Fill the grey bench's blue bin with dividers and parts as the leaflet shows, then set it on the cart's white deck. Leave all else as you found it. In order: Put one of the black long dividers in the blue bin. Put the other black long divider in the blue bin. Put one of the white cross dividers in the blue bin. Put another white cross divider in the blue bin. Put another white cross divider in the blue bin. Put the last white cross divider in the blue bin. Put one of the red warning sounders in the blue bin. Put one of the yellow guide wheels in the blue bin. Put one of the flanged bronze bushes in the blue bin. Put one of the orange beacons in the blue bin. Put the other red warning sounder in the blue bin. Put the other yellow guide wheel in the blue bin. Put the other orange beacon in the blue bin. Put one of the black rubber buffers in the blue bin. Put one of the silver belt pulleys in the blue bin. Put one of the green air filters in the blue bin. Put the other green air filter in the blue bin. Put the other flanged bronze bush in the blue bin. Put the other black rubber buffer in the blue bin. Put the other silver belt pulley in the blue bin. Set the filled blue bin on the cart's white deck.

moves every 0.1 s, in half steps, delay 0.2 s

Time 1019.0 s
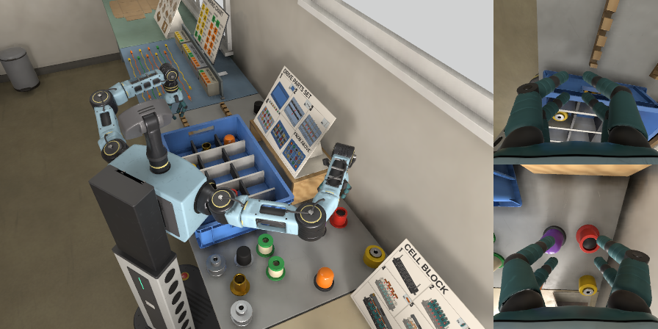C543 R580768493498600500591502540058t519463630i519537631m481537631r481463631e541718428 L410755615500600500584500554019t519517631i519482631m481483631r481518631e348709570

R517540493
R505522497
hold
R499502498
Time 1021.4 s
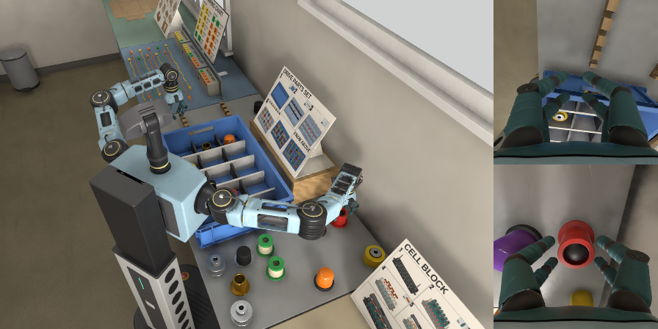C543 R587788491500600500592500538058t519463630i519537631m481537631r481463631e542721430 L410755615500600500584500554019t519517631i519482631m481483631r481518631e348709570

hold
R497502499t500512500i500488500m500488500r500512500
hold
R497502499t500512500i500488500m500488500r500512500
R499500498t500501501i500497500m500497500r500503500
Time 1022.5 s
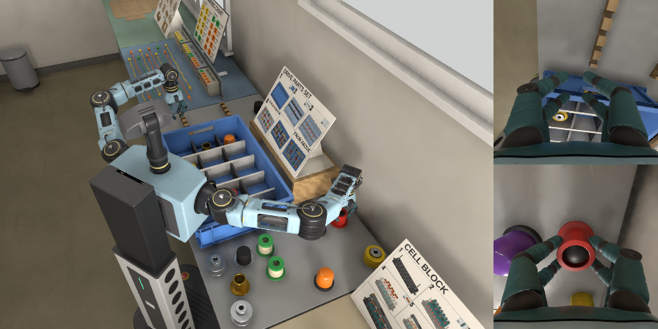C543 R587789490500600500592500539035t519475630i519526631m481526631r481474630e542721430 L410755615500600500584500554019t519517631i519482631m481483631r481518631e348709570

R491430500t499516495i500473490m500473490r500527490
R483400503t499512496i500479493m500479493r500521493
R466382510t499515495i500475491m500475491r500524491
R447378516t499517494i500472489m500472489r500527489
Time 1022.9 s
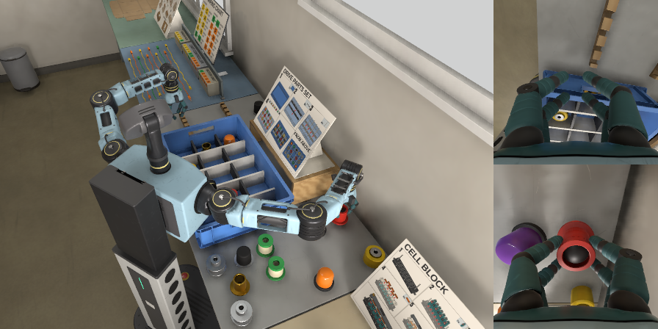C543 R586779491500600500592500539035t519475630i519526631m481526631r481474630e541720428 L410755615500600500584500554019t519517631i519482631m481483631r481518631e348709570

R425388521t499519493i500469487m500469487r500530487
R405402527
R389420532
R379438533r500530488e500480509
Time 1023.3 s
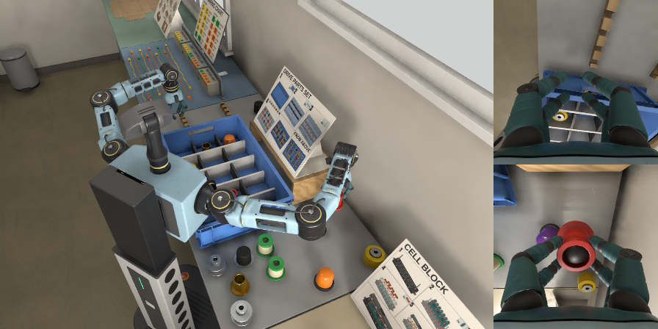C543 R574760494501600501592499539035t519475630i519526631m481526631r481475630e541717426 L410755615500600500584500554019t519517631i519482631m481483631r481518631e348709570

R372454537
R367466537
R364478539
R364486539
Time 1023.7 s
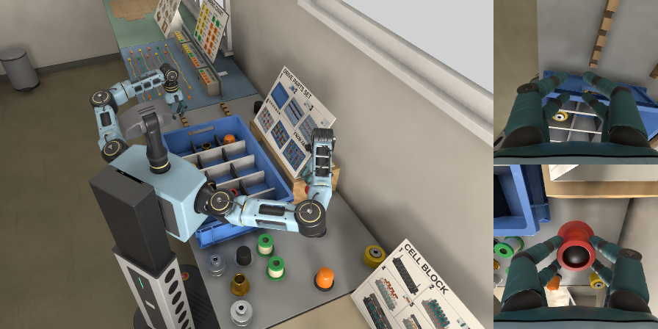C543 R556751500501600500592499539035t519475630i519526631m481526631r481475630e540715427 L409755615500600500584500554019t519517631i519482631m481483631r481518631e348709570

R364494539
R363500537e504470553
R361504538
R361508538
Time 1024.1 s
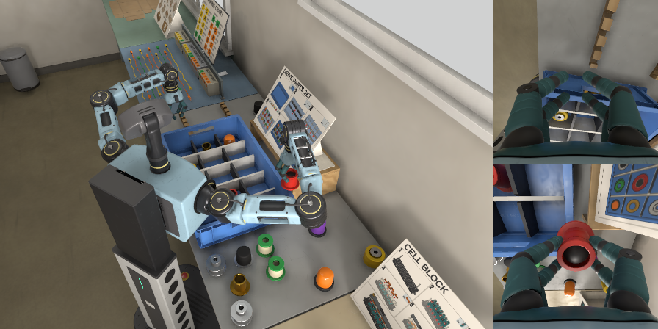C543 R532749507501600500592499539035t519475630i519526631m481526631r481475630e542712432 L409755615500600500584500554019t519517631i519482631m481483631r481518631e348709570

R365512541
R368516546
R376518560e480466612
R383518574e468466623
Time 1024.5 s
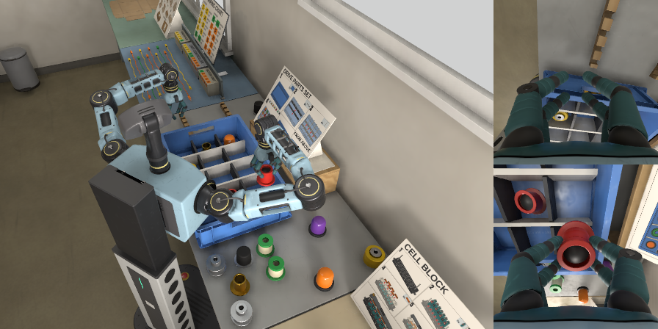C543 R509751515501600500592499539035t519475630i519526631m481526631r481475630e542706445 L409755615500600500584500554019t519517631i519482631m481483631r481518631e348709570

R390518586
R396520592
R399520598
R402520600
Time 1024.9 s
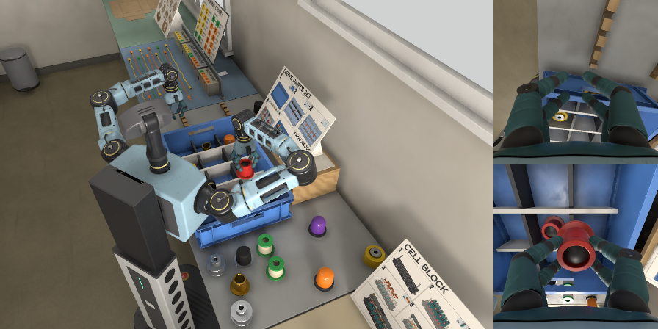C543 R487754531501600499592500539035t519475630i519526631m481526631r481475630e535700472 L409755615500600500584500554019t519517631i519482631m481483631r481518631e348709570

R405520601e418502612
R406520603e409506603
R409520603e402512596
R410522602e397522587
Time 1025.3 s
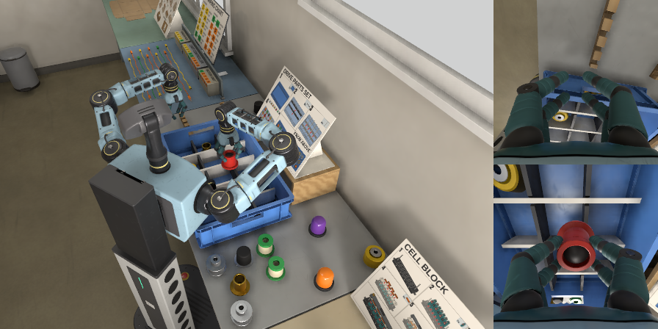C543 R471758549500600498592500539035t519475630i519526631m481526631r481475630e521700492 L409755615500600500584500554019t519517631i519482631m481483631r481518631e348709570

R422526589e403526572
R435532573e414526555
R457534547
R477530524
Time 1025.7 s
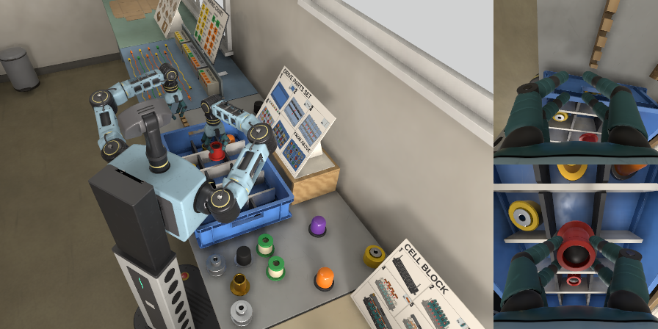C543 R458762564500600498592500539035t519475630i519526631m481526631r481475630e507703503 L409755615500600500584500554019t519517631i519482631m481483631r481518631e348709570

R491520509
R498508501
hold
hold
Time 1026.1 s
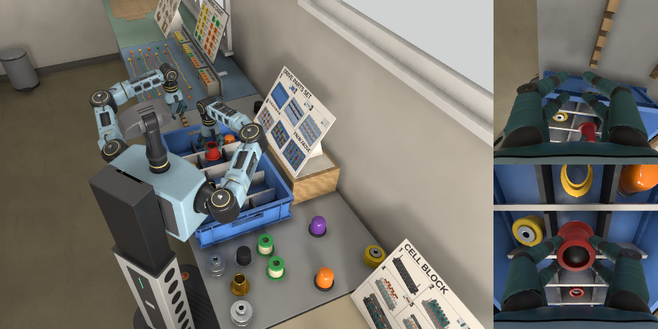C543 R454767569500600500592500538035t519475630i519526631m481526631r481475630e500706508 L409755615500600500584500554019t519517631i519482631m481483631r481518631e348709570

hold
hold
hold
R504498495
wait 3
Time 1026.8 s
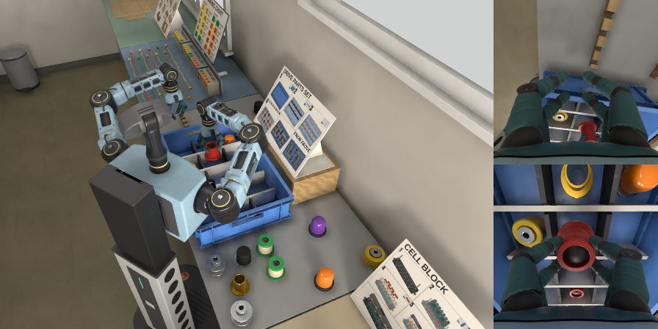C543 R454767569500600500592500539035t519475630i519526631m481526631r481475630e500706508 L409755615500600500584500554019t519517631i519482631m481483631r481518631e348709570

R502514495
R503532494
R503558494
R502576495
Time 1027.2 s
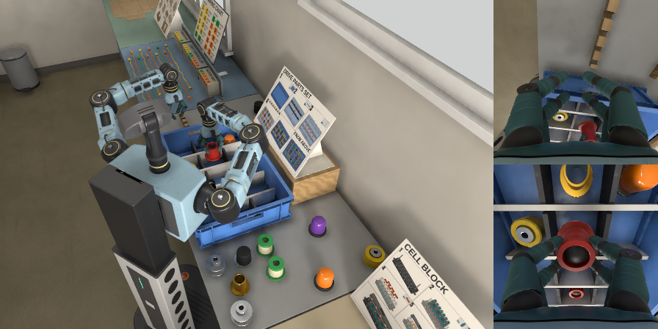C543 R454769569500600500592500539035t519475630i519526631m481526631r481475630e501707508 L409755615500600500584500554019t519517631i519482631m481483631r481518631e348709570

R500580496
R501572497
R501554497
R500538496
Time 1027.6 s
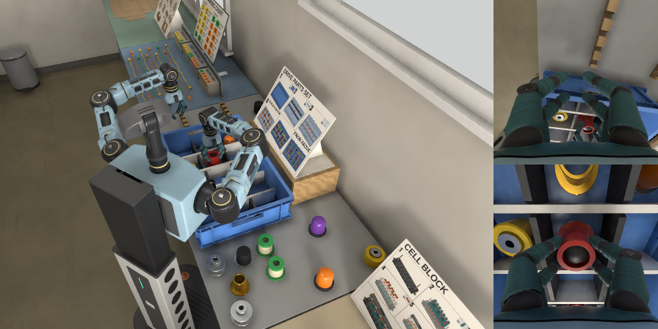C543 R454781569500600500592500539035t519475630i519526631m481526631r481475630e501713509 L409755615500600500584500554019t519517631i519482631m481483631r481518631e348709570

R500520496
hold
hold
hold
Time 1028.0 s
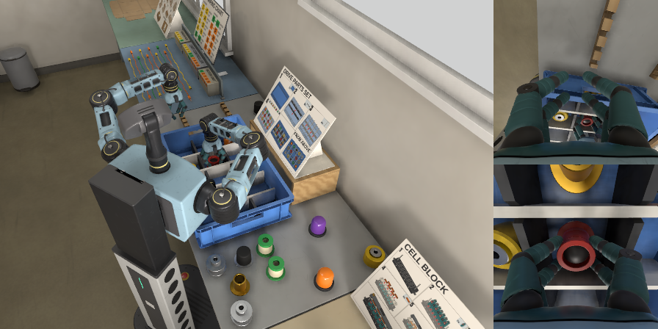C543 R454788569500600500592500539035t519475630i519526631m481526631r481475630e501717509 L409755615500600500584500554019t519517631i519482631m481483631r481518631e348709570

Rt499514496i501476491m501476491r501523492
R501494497t500505499i500492498m500491498r500508498e497490499
Rt500499500i500501500m500501500r500499500e497492499
Rt500497500i500503500m500503500r500497500
Rt500495500i500505500m500505500r500495500
Rt499493500i500506500m500506500r500493500
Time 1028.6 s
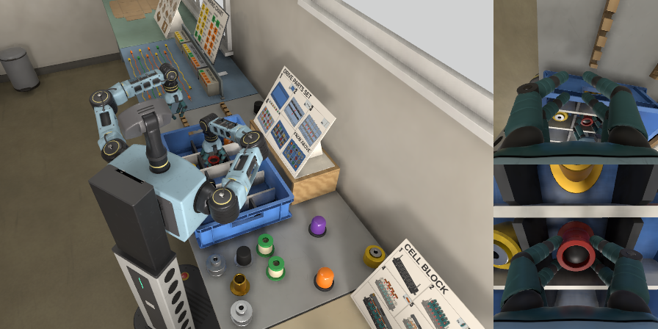C543 R454788569500600500592500539037t519474630i519527631m481528631r481473630e501716509 L409755615500600500584500554019t519517631i519482631m481483631r481518631e348709570

Rt499493501
Rt499496501m500503500
R501496497t500496501i500504500m500504500r500495501
R501484497
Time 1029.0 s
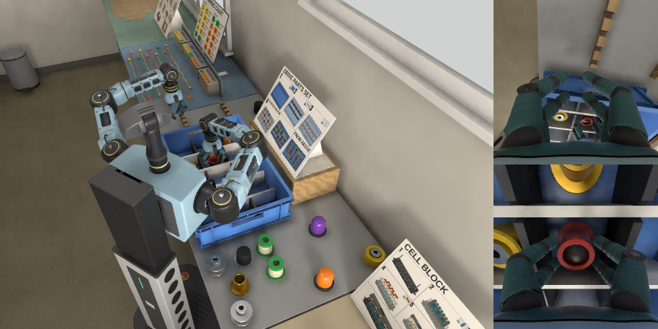C543 R454788568500600500592500539049t519467630i519533631m481533631r481467630e501716509 L409755615500600500584500554019t519517631i519482631m481483631r481518631e348709570

R501466497
R504434495r500499500
R508404493
R515382490e510444485
